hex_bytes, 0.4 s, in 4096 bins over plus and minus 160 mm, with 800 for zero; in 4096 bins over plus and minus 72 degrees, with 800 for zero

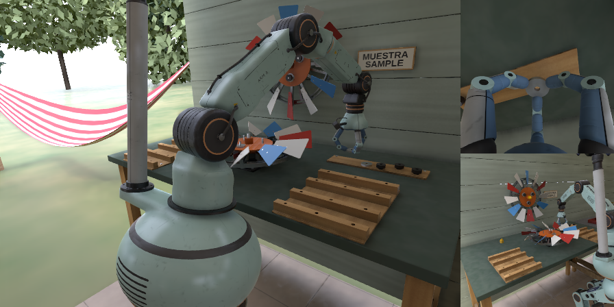R 435 345 1009, 0 100 0, 3 0 100, 31, tips 0 -24 132, 21 11 132, -20 11 131. Base. Camera 390, -2 31 95, 100 6 0

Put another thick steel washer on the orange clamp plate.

81080C5827F4807842E2B800800800800800800800800800800800800
